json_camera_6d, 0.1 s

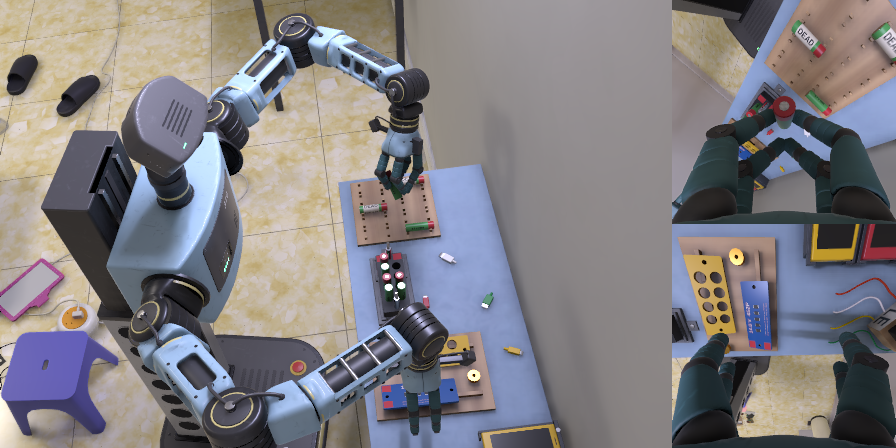R 148 296 1339, 9 60 80, 8 79 -60, 112, tips 19 -66 131, 19 66 131, -19 66 131, -19 -66 131. L 134 -83 1617, -3 85 52, 72 -34 60, 12, tips 18 14 130, 19 -14 130, -19 -4 130, -19 6 130. Base. Camera 1411, -9 -60 -80
{"right": {"position": [0.148, 0.296, 1.339], "rotation": [0.993, -0.116, -0.026, 0.076, 0.793, -0.604], "gripper": 0.112, "thumb": [0.019, -0.066, 0.131], "index": [0.019, 0.066, 0.131], "middle": [-0.019, 0.066, 0.131], "ring": [-0.019, -0.066, 0.131]}, "left": {"position": [0.134, -0.083, 1.617], "rotation": [-0.692, -0.397, 0.604, 0.722, -0.343, 0.602], "gripper": 0.012, "thumb": [0.018, 0.014, 0.130], "index": [0.019, -0.014, 0.130], "middle": [-0.019, -0.004, 0.130], "ring": [-0.019, 0.006, 0.130]}, "base": [0.000, 0.000, 0.000]}

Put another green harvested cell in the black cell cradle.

{"right": {"position": [0.148, 0.296, 1.338], "rotation": [0.993, -0.116, -0.027, 0.076, 0.794, -0.602], "gripper": 0.112, "thumb": [0.019, -0.066, 0.131], "index": [0.019, 0.066, 0.131], "middle": [-0.019, 0.066, 0.131], "ring": [-0.019, -0.066, 0.131]}, "left": {"position": [0.138, -0.045, 1.582], "rotation": [-0.855, -0.430, 0.290, 0.491, -0.489, 0.721], "gripper": 0.000, "thumb": [0.018, -0.003, 0.122], "index": [0.019, 0.012, 0.116], "middle": [-0.019, 0.021, 0.114], "ring": [-0.019, -0.019, 0.115]}, "base": [0.000, 0.000, 0.000]}
